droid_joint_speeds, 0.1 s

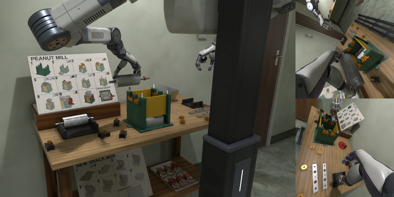R joints 16 87 -48 106 114 -34 -60, 407 -389 1048, 0 0 -100, 58 82 0, 39, tips 15 20 124, 23 73 125, 6 73 125, -10 41 66, -22 39 59. L joints 33 54 -62 122 57 -46 -40, 426 115 1046, 38 0 -93, 2 100 1, 96, tips 15 15 122, 22 -115 119, 5 -114 124, -12 -106 122, -28 -104 102. Torso joints 929. Base. Camera -586 644 1261, 81 -52 -28, -54 -84 1

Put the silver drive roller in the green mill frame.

[0.00, 0.00, 0.00, -0.01, 0.01, 0.00, -0.01, 0.60, 0.000, 0.000, 0.000, 0.000, 0.000, 0.000, 0.000, 0.000, 0.000, 0.000, 0.000, 0.000, 0.000, 0.000, 0.000, 0.03, -0.26, -0.03, 0.03, -0.25, -0.20, 0.24, 0.00, 0.012, 0.010, 0.000, 0.000, 0.000, 0.000, 0.000, 0.000, 0.000, 0.000, 0.000, 0.000, 0.000, 0.000, 0.000, 0.000, 0.000, 0.000, 0.00]
